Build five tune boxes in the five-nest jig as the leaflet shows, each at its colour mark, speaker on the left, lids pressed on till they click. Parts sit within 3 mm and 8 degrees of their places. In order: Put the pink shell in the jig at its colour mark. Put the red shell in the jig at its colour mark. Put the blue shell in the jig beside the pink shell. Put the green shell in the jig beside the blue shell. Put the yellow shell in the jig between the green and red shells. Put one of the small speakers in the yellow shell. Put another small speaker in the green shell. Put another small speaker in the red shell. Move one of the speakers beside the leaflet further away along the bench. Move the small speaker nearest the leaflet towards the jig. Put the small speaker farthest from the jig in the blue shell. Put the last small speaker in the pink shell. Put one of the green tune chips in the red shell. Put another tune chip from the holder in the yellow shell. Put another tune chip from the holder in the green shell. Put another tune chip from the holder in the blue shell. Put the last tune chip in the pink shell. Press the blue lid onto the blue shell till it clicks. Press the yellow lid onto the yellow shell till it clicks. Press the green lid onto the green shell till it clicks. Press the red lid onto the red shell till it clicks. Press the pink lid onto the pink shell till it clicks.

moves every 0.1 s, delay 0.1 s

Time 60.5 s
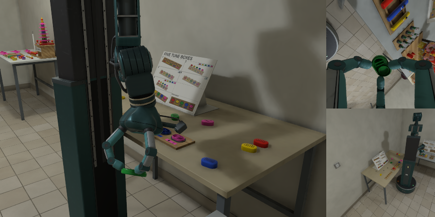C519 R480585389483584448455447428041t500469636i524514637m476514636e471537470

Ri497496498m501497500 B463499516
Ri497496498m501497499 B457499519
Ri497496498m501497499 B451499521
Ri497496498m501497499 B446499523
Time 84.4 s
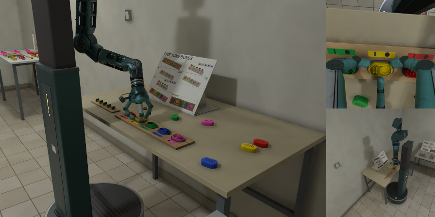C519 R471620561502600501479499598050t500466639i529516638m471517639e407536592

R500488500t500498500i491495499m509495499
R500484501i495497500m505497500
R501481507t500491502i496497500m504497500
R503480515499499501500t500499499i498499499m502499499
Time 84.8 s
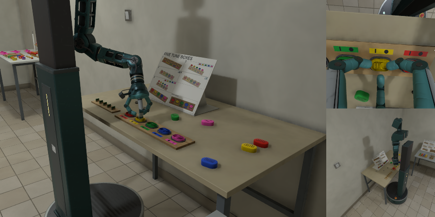C519 R471615562502600501479500598035t500468639i520511637m480511637e406535592

R506481529500498502500t500504496i496497497m504498497
R507485542500497502500t500505498i498499500m502499500
R507492549501496502500t500509499
R506497552501496501500t500509500
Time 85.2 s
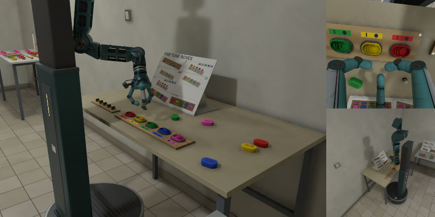C519 R473608576500600500475501597028t500471636i516510636m483510635e404535588

R505499554501496501500t500506500
R503500555501496501500t500505500
R501504550501497500500t500501499i497499498m503498498
R499510543501498500500t500502500i501500500m499500500
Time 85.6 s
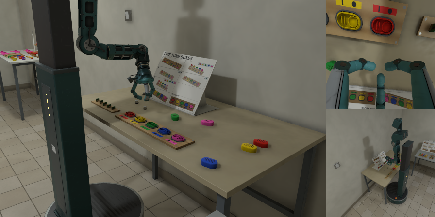C519 R475607598500600499470500595023t500479636i517510637m483510636e412536584

R499514530
R499515517501499500500i501501501m499501501
R500510507
hold
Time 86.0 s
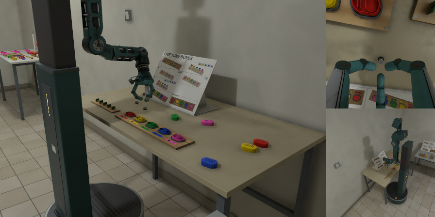C519 R474613609500600499468501595022t500480636i517510636m483510636e419537586

R500500500
hold
hold
hold
R501504500
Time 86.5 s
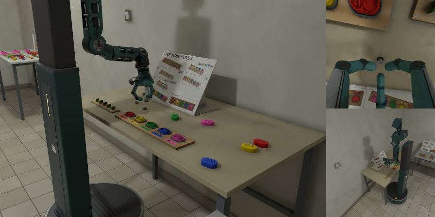C519 R474613609500600500468500595022t500480637i517510637m483510637e419537586

R501509500
R500512501
R500513501
R500513500
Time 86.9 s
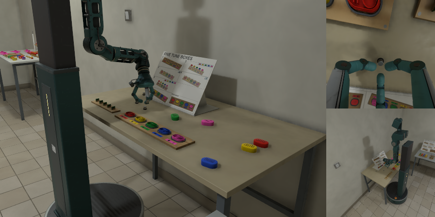C519 R475616609500600500468500595022t500480637i517510637m483510637e420537587

R500511500
R500508500
R500506500
hold
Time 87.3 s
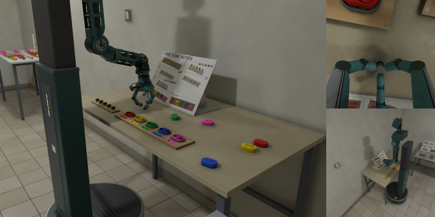C519 R475621610500600500468500595022t500480637i517510637m483510637e422537588

hold
hold
Rt500505500i496497500m504497500
hold
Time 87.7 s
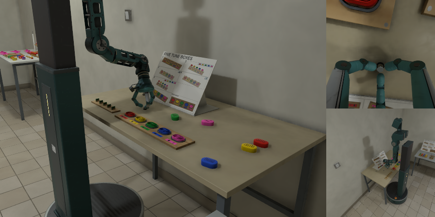C519 R475622610500600500468500595022t500481636i517510637m483510637e422537589

Rt500505500i495497500m504497500
Rt500504500i495497500m505497500
Rt500504500i495497500
Rt500500499i499499499m501499499
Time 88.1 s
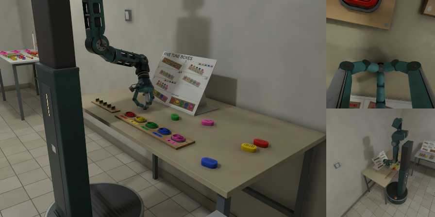C519 R475622609500600500468500595011t500486637i512507637m488507637e422537589

Rt500501498i497498497m503498497
Ri496498496m504498496
Ri497498497m503498497
hold
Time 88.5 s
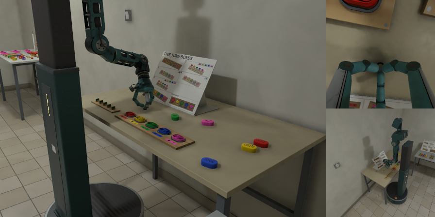C519 R475622609500600500468500595009t500486636i511506636m489506636e422537588

hold
R500497500
R500492500
R500488500
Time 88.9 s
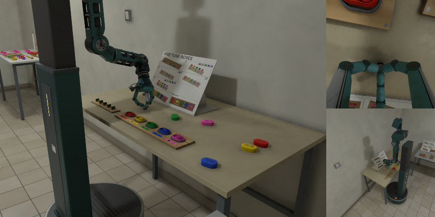C519 R475621609500600500468500595009t500486636i511506636m489506636e422537588

R501485499500501500500
R501480492499503501500
R500476481499505501500
R499478462500508501500
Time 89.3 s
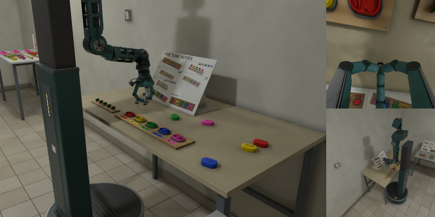C519 R475613607499600500471500596009t500486636i511506636m489506636e420537587

R498483445500512501500
R495491436499514500500
R493497435499514499500
R493502441498513499500
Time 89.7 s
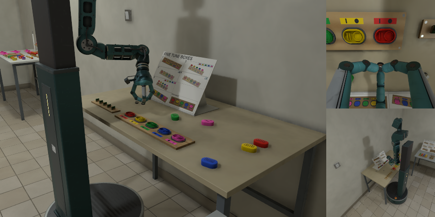C519 R473607584498600500488499599009t500486636i511506636m489506636e411536585

R493506450498511499500
R495512465499508499500
R497515480499505499500
R499511491
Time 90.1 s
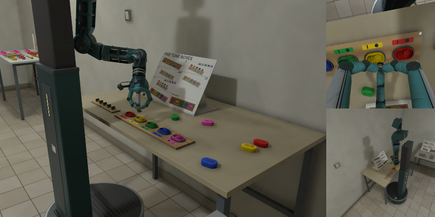C519 R470611566499600501502499600009t500486636i511506636m489506636e407536590

Rt500502499i498498499m502498499
R500501500
hold
hold
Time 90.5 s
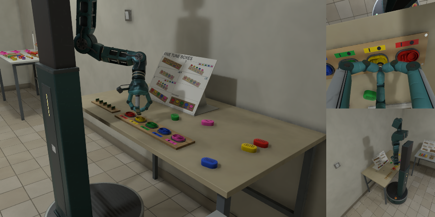C519 R470613564500600500503500600009t500486636i511506636m489506636e408536590

hold
R500502501499500501500
R500504501499500502500i498498498m502498498
R500506501499500502500
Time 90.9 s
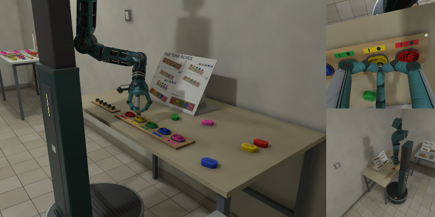C519 R470613564499600498503502600009t500486636i511506636m489506636e408536590

R500507501499500502500
R500507501i498498498m502497498
R500507501i498498498m502497498
R500506500i498498498m502497498
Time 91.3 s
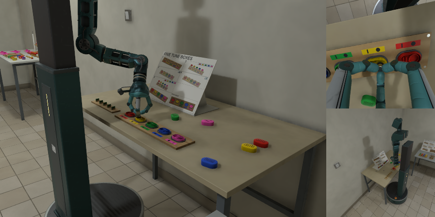C519 R470616565497600498503503600009t500486636i511506636m489506636e411536590

R500505500i499498498m502497498
R500504500i499498498m502497498
R500504500i499498499m502497498
Ri499498499m502497498
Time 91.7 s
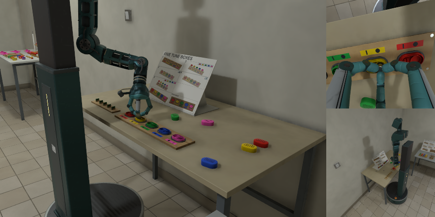C519 R470618565497600498503503600009t500486636i511506636m489506636e411536590

Ri498498499m501497499
Ri498497499m501497499
Ri499497499m501497499
Ri499498499m501498499
R499500500t500501500i500499500m500499500
Rt500499500i501500500m499500500
R500500500t500498500i501501500m499501500
Rt500497500i502501500m498501500
Rt500497500i503502500m497502500
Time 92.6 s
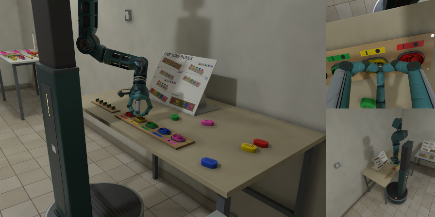C519 R470618565497600498503503600011t500485636i512507636m488507636e411536590

Rt500497500i504502500m496503500
Ri504502500
Rt500498500
R500499500i502501501
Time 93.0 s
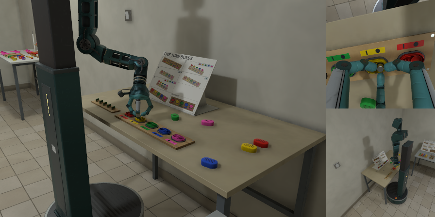C519 R470618565497600498503503600019t500482636i516509636m484509636e412536590

R500496500
R499493500
R499489500
R500485501
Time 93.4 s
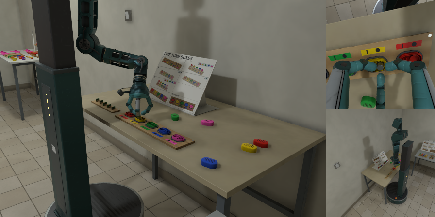C519 R470616565497600498503503600021t500481636i517510637m484509636e411536590

R501480509499498500500
R501478519499494501500
R499483536500489501500
R498490552501486502500
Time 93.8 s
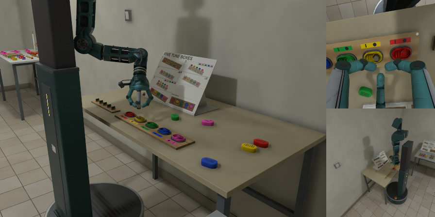C519 R470608570497600496497504600021t500481636i517510637m484509636e408536589

R496496560502484502500
R495500562503483501500
R493502564503482500500
R492501565503482500500
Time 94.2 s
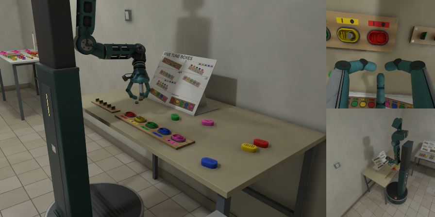C519 R468606596496600496473503596021t500481636i517510637m484509636e409536582

R491500565503483500500
R490500564502483500500
R489505559502484499500
R489511551503486499500
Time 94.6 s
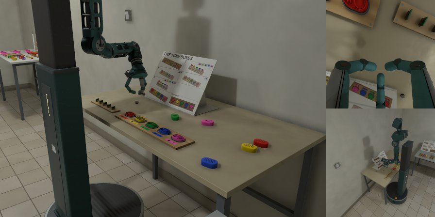C519 R464606623499600497449502586021t500481636i517510637m484509636e419537585

R492515535503489499500
R495516520502493499500
R498511508
hold
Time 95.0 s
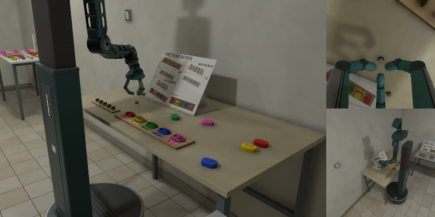C519 R461612636501600499438501579021t500481636i517510637m484509636e423537592

hold
hold
hold
R500504501501499501500
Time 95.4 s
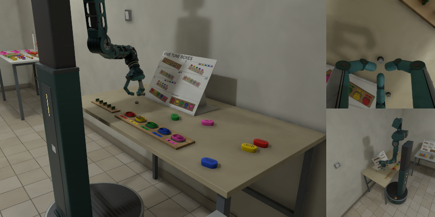C519 R461613636501600500438501579021t500481636i517510637m484509636e424537592

R501509501
R501513501
R501514500
R501513500
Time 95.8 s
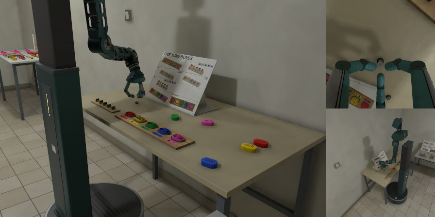C519 R462617636500600501438499578021t500481636i517510637m484509636e424537593

R500512500
R500509500
R500506500
hold
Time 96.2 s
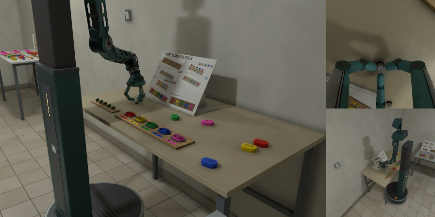C519 R462621636500600501437499578021t500481636i517510637m484509636e425537595

hold
hold
Rt500505501i496497500m504498501
hold
Rt500505500i495497500m504498500
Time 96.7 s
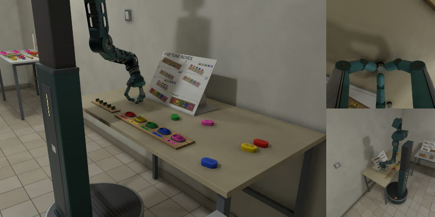C519 R462622636500600501437499578020t500481636i516509637m484509636e425537595

Rt500505500i495497500m505497500
Rt500504500i495497500m505497500
Rt500499500i500500499
Rt500501498i497498497m502499497
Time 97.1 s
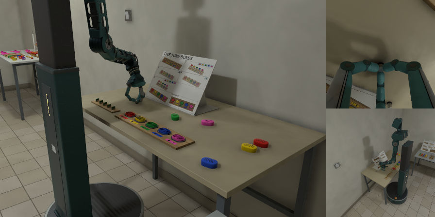C519 R462622636500600501437499578010t500487637i512507638m489507638e425537595

Rt500503497i495497496m503498496
Rt500503498i496498498m502499497
hold
hold
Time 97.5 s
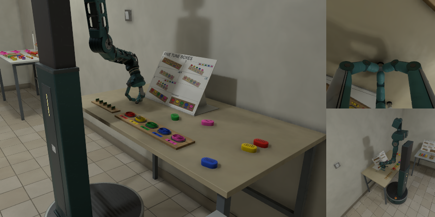C519 R462622636500600501437499578009t500486636i512507637m490506636e425537595

R500497500i496497498
R500493500i496497498
R500488500
R500484499
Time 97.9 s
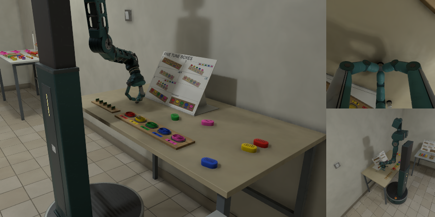C519 R462620636500600500438499578009t500486636i511507637m489506636e425537595

R503481493499501501500
R507478484499502501500
R513478470499504502500
R517480455499506502500
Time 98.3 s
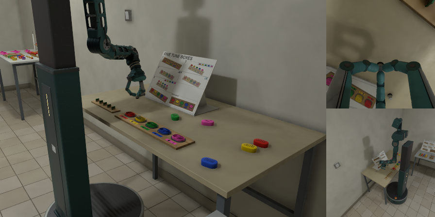C519 R463612633499600500439499579009t500486636i511507637m489506636e423537591

R519488446499507502500
R518496443499507501500
R517500442499507500500
R516501442499507500500
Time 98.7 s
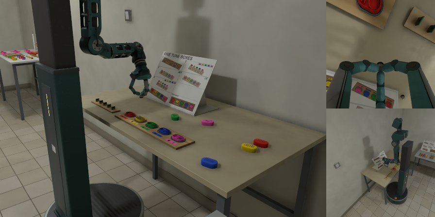C519 R471607612495600500446498584009t500486636i511506637m489506636e416537583

R516501442498507499500
R515500442498507499500i497497497
R514499443498506499500
R513499442498506498500
